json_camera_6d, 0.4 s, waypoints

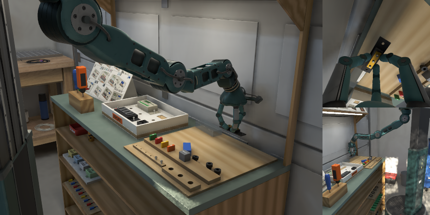R 266 74 1231, 1 95 32, -83 18 -52, 24, tips 0 -24 153, 16 9 151, -16 9 151. Base. Camera 1389, -1 -95 -32
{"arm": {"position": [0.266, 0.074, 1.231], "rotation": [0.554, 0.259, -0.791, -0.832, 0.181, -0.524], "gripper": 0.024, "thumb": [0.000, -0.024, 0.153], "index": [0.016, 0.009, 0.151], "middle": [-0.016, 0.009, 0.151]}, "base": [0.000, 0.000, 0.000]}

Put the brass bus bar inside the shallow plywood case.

{"arm": {"position": [0.266, 0.039, 1.219], "rotation": [0.554, 0.259, -0.791, -0.833, 0.181, -0.523], "gripper": 0.009, "thumb": [0.000, -0.011, 0.148], "index": [0.013, 0.001, 0.148], "middle": [-0.013, 0.001, 0.148]}, "base": [0.000, 0.000, 0.000]}
